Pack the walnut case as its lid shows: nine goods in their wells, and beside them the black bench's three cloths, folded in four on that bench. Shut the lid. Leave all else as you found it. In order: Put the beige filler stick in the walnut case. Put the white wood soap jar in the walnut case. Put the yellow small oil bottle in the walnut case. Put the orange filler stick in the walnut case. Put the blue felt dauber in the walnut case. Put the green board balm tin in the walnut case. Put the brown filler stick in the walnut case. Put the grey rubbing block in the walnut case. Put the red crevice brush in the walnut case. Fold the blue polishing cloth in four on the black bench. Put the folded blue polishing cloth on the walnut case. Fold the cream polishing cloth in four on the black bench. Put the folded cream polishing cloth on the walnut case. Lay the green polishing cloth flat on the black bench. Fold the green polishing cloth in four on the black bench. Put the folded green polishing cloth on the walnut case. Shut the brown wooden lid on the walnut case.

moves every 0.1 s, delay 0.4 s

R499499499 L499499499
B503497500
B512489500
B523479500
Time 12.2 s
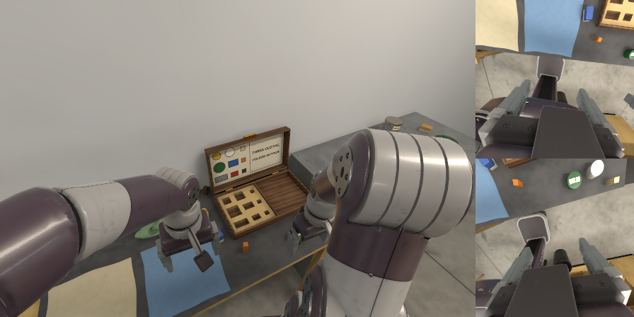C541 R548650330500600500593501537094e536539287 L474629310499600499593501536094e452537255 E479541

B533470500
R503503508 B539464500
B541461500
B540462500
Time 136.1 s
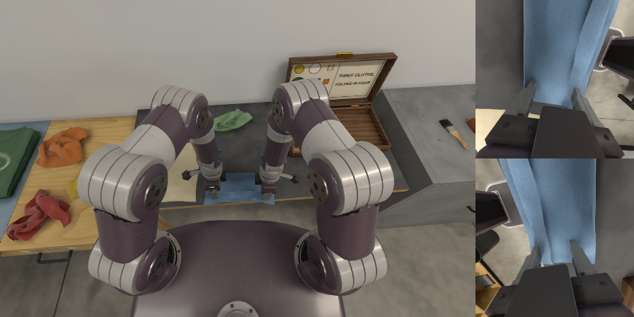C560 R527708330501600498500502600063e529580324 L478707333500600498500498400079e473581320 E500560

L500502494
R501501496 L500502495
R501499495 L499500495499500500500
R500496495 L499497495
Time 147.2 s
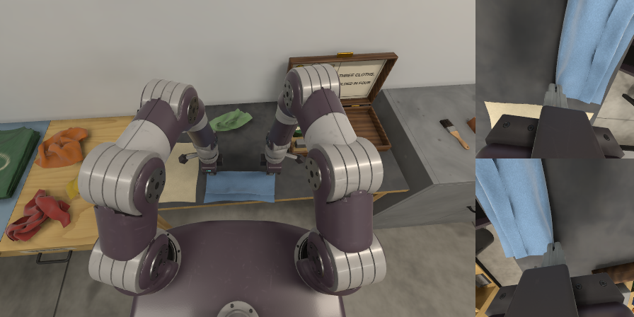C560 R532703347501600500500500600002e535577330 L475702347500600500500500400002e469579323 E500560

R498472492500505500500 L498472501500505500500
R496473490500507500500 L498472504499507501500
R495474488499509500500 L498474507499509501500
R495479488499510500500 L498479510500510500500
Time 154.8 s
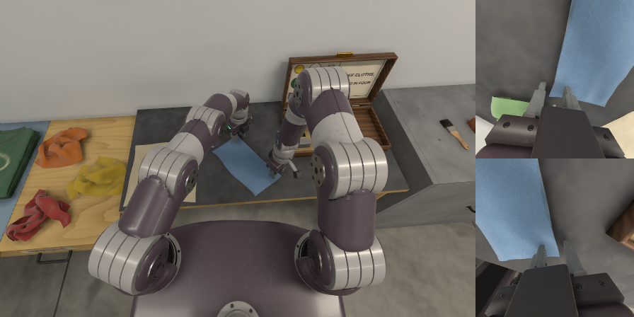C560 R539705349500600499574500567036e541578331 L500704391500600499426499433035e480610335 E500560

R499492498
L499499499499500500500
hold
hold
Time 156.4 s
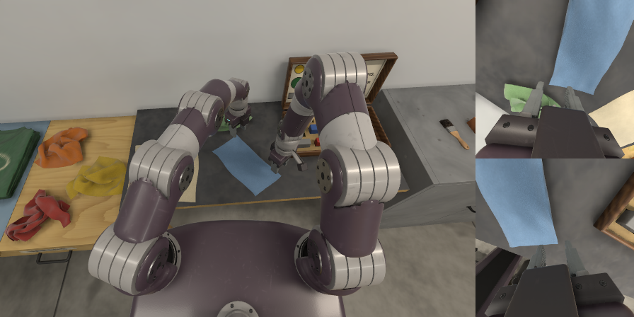C560 R539693349500600500572500570041e541568326 L499692389501600500428500430043e479598334 E500560

R500498512501483502500 L490498481499483499504
R499498511501483502500 L492498480498483498500
R497498511501483502500 L494498480498483498500
R495498512501483502505 L495499480499483498500
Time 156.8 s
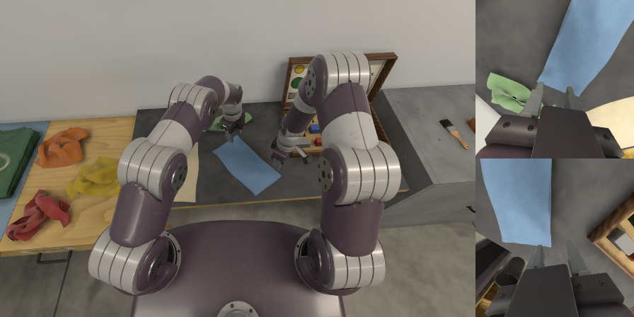C560 R540692353498600501554500584045e542569327 L495691382503600499446500416043e477591332 E500560

R494499512501482502500 L497499481499483498500
R492499511501482502500 L498499481499483498500
R491499510501483502500 L500500482499483497504
R490500510501484502500 L501500482500483497500
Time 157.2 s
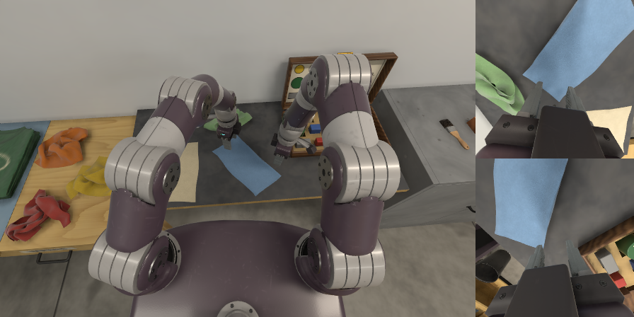C560 R539692359494600501531501595046e544570328 L492691374506600498469500405047e474584329 E500560

R488501509501483502500 L502500483500483498500
R487501508500483502504 L503501484500483498500
R487501506500483502500 L504502485500483498500
R486501506500483502500 L505502486500483498500
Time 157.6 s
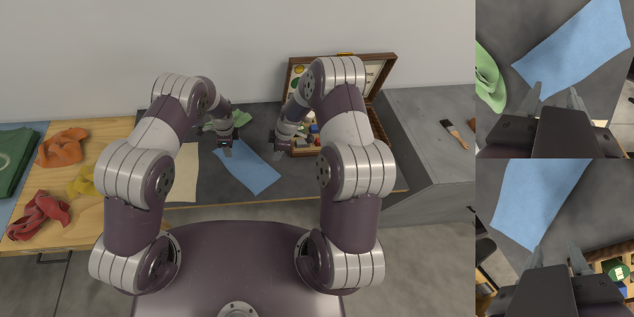C560 R536692364491600500505500600050e543572329 L491691367510599500495500400051e473579326 E500560

R485501505500483502500 L505502487500484497504
R485502504500483502500 L506502489500483497500
R485502502500483502500 L506502490500483498500
R484503500499483502504 L507502491501484498500
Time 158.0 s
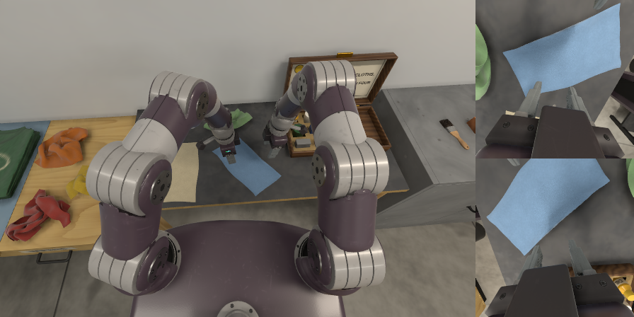C560 R529693368488599497476500597054e540577332 L493692359512599504525501403051e474576322 E500560

R484504499499483502500 L508503492501483498500
R485504499499484502500 L507504494501484498500
R487506499499487502500 L505507495501486498500
R491509499500490501500 L504509496501490498500
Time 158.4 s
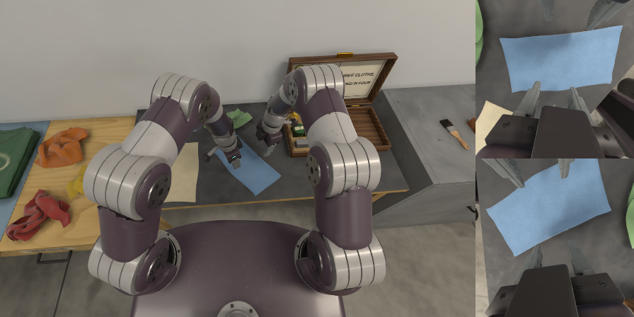C560 R523695369487599492451500587058e537580333 L496693355514599508549500413055e476575320 E500560

R494515499 L503515497500495499500
R497519499500499501503 L502519498
R499517499500500501500 L500517499500500500500
R500512499501500500495 L500511500
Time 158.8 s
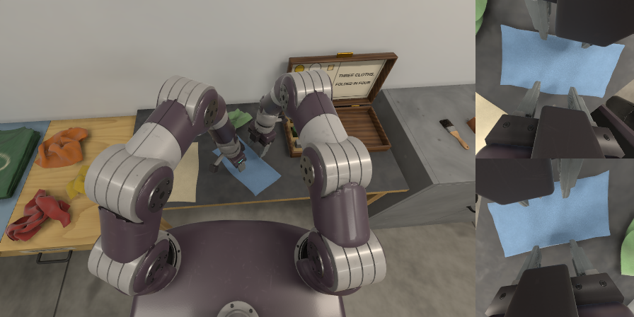C560 R517698369487598488434500575058e533585334 L499697354514598513566500425055e479577319 E500560

R500507499 L500507499
R499504499 L500505498
R500504499500500500500 L500504499
R500505499 L500504500
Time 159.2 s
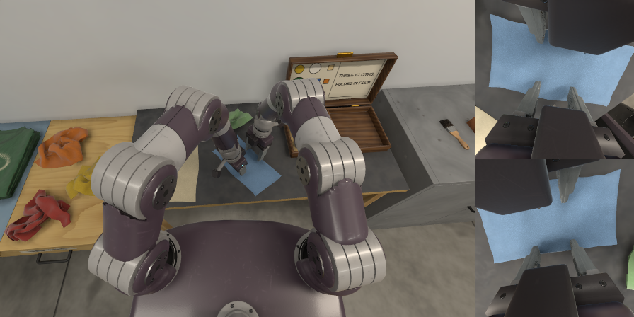C560 R517705369486598488433500574061e533590336 L499704353514598512567500426055e479582320 E500560

hold
hold
L499501499
hold
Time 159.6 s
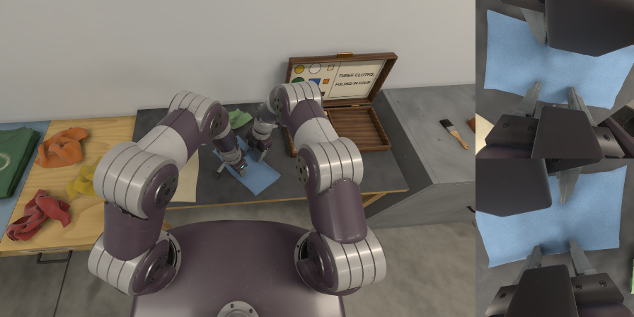C560 R517708369486598488433500574056e533593337 L499706353514598513567500425056e480586321 E500560

hold
hold
R500501499
R500502499500500500494 L500502499500500500494
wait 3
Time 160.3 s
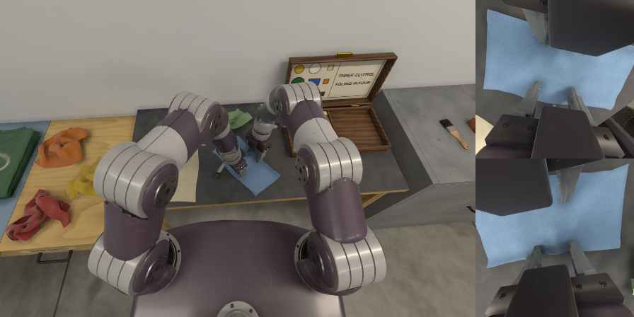C560 R517708369486598488433500574056e533593337 L499706354514598513567500426055e479586321 E500560

R499502499500500501495 L499502499500500500495
hold
hold
hold
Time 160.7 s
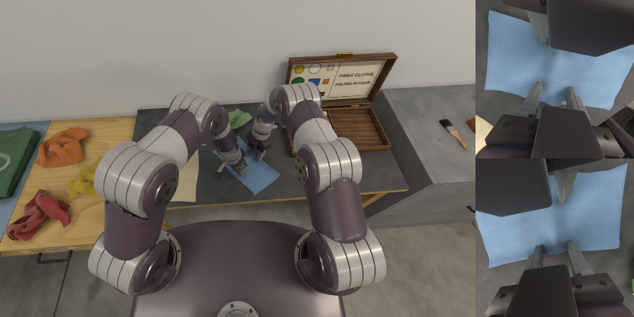C560 R517708370487598488433500575050e533594337 L499706354514598513567500426050e480586321 E500560

R499502499501500500494 L499502499500500500495
hold
hold
L500502498
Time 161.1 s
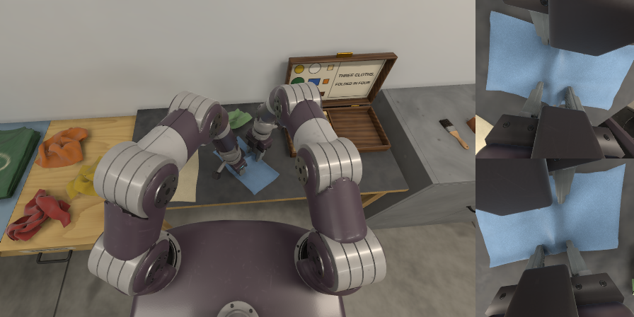C560 R517708370486598487433500575045e533594337 L499706354515598513567500426045e479586321 E500560

R500502499500500501495 L500502498500500500494
hold
hold
hold
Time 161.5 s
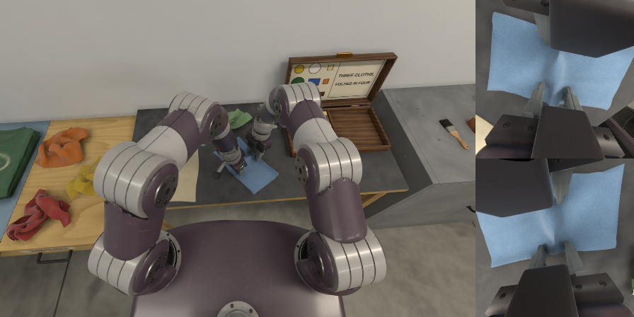C560 R517708370487598488433500575039e532594337 L499706354515598513567500426040e479586321 E500560

R499502500500500500495 L499502499500500500495
hold
hold
R500502499
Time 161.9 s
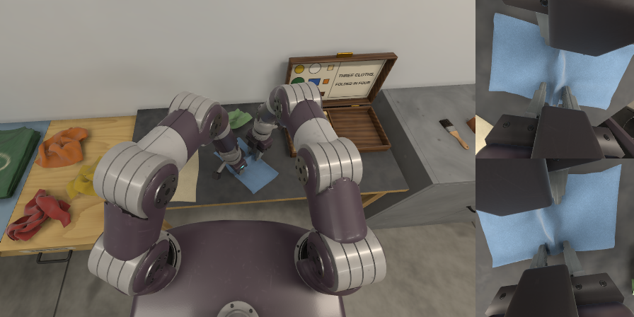C560 R517708370486598488433500575034e533594337 L499706354515598513567500426034e480586321 E500560

R500502499500500500495 L499502499500500500495
hold
hold
hold
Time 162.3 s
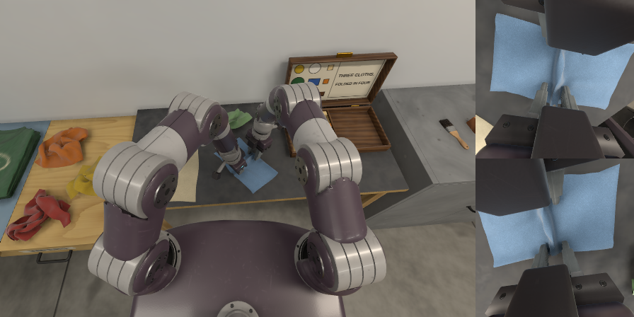C560 R517708370487598488433500575030e532594337 L499706354515598513567500425029e479586321 E500560

R499502499500500501494 L500502499500500500495
hold
R500502499
hold
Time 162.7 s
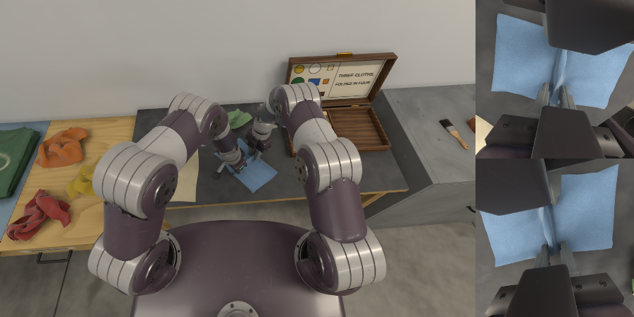C560 R517708370487598488434500575025e532594337 L499706354515598513567500425024e479586321 E500560

R500502499500500500495 L500502499500500500494
hold
hold
hold
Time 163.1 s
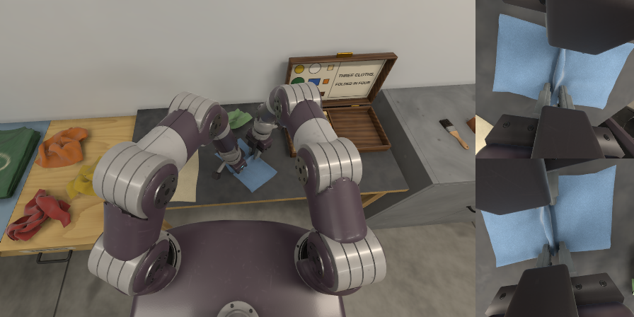C560 R517708370486598488434500575019e533594337 L499706354515598513567500425020e479586321 E500560

R500502499500500500495 L500502499500500500496
hold
hold
hold
R500502499500499500497 L499502499500500500496
